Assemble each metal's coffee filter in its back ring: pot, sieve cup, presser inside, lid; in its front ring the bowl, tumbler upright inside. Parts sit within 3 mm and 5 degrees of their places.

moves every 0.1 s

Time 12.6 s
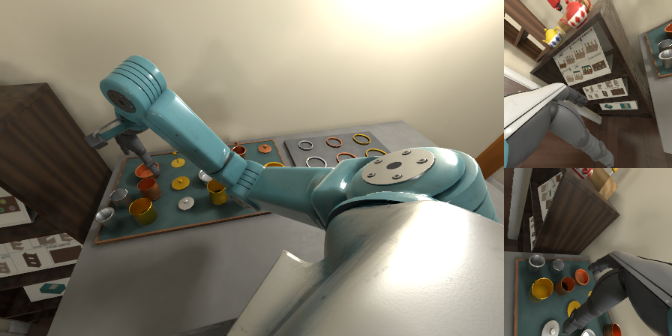C545 R432577334500600500422500562096t515488623i521606624m504606625e498584317 L373576243500600500578500438096t515512623i521394624m504394625e391526154 E448545

R496506497500499500500t500501500i500499500m500499500
R492514494500497500500t500506501i500494501m500493500e508503503
R488525489500494500500t500511501i500489501m500488500e515504508
R486532487500491500500t500508501i500493501m500488500e515507505
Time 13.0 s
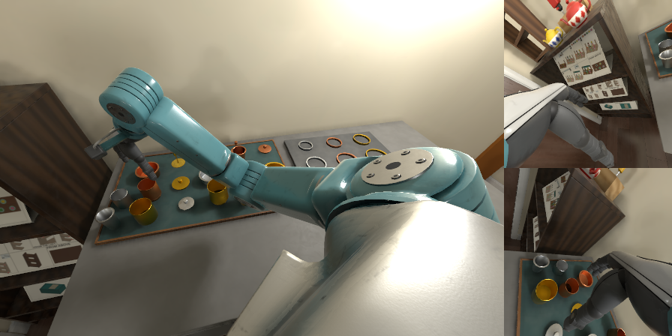C545 R429583331500600500419500559091t515494624i521599625m504600625e501584319 L373576243500600500578500438096t515512623i521394624m504394625e391526154 E448545

R482539484500488500500t500506500i500495500m500495500
R481541484500487501500
R484538486500488501500t500509501i500495501m500498500
R490532491500491501500t500503500i500499500
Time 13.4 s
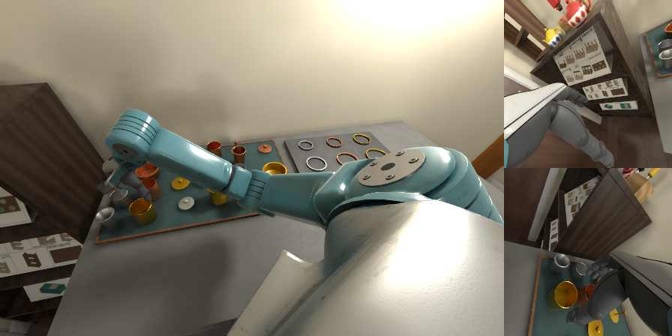C545 R422599325500600500410500544078t515501624i521594626m504594625e505590316 L373576243500600500578500438096t515512623i521394624m504394625e391526154 E448545

R495524495500495500500t500506500i500497500m500498500
R498517498t500512500i500492500m500496500
R499509500t500499500i500501500m500499500
Rt500495500i500502500
